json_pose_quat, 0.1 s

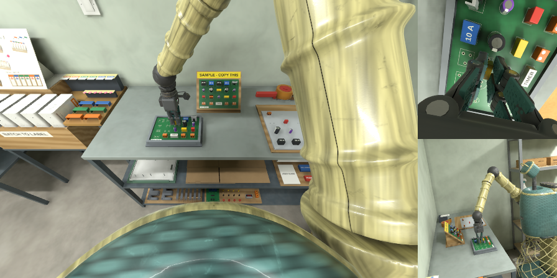R 684 119 62, -1 -1 -100, -100 8 1, 11. Base. Camera 128 -6 554, 65 -5 -76, -7 -100 0
{"arm": {"position": [0.684, 0.119, 0.062], "rotation": [0.006, 0.679, -0.735, 0.001], "gripper": 0.011}, "base": [0.000, 0.000, 0.000]}

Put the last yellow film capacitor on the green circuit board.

{"arm": {"position": [0.684, 0.120, 0.055], "rotation": [0.005, 0.679, -0.734, 0.001], "gripper": 0.000}}
